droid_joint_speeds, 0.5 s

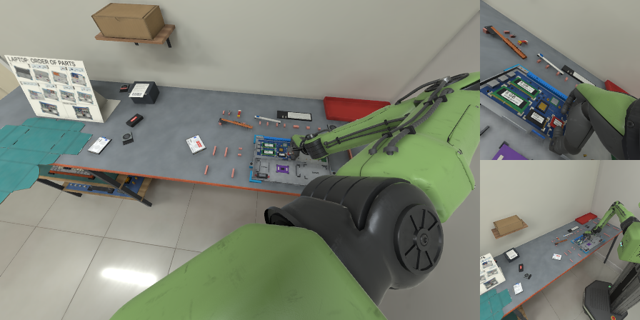R joints -58 94 113 -42 127, 342 -465 21, 4 5 -100, 80 -61 0, 16, tips 17 25 106, 17 69 108, 6 43 74, -10 40 66. Torso joints 720. Base. Camera 108 -37 660, 44 -27 -86, -53 -85 0

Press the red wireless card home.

[-0.01, 0.00, 0.00, 0.00, 0.00, 0.83, 0.000, 0.000, 0.000, 0.000, 0.000, 0.000, 0.000, 0.000, 0.000, 0.000, 0.000, 0.000, 0.018, 0.000, 0.000, 0.000]
